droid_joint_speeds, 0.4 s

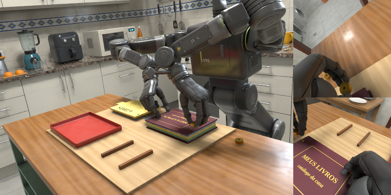R joints 96 42 -102 123 -130 46 -88, 430 -5 56, -13 46 -88, 96 27 0, 33, tips 16 14 124, 15 80 125, 6 44 74, -10 40 67, -22 39 60. L joints 120 21 -124 97 96 -98 155, 481 191 78, 0 0 -100, -1 -100 0, 17, tips 14 -30 124, 24 -61 125, 7 -62 126, -10 -43 56, -22 -42 51. Torso joints 239. Base. Camera 1057 673 395, -61 -74 -29, -75 66 -12

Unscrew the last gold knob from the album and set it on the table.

[-0.01, 0.00, -0.01, -0.01, -0.01, -0.01, 0.00, 0.63, -0.002, -0.003, 0.001, 0.000, 0.000, 0.000, 0.000, 0.000, 0.000, 0.000, 0.000, 0.000, 0.000, 0.000, 0.000, 0.09, 1.00, -0.01, 0.76, -1.20, 0.65, -1.67, 0.98, 0.003, -0.013, -0.005, -0.002, 0.004, -0.001, -0.001, 0.003, -0.001, 0.000, 0.000, 0.000, 0.000, 0.000, 0.000, 0.003, 0.000, 0.000, 0.000]
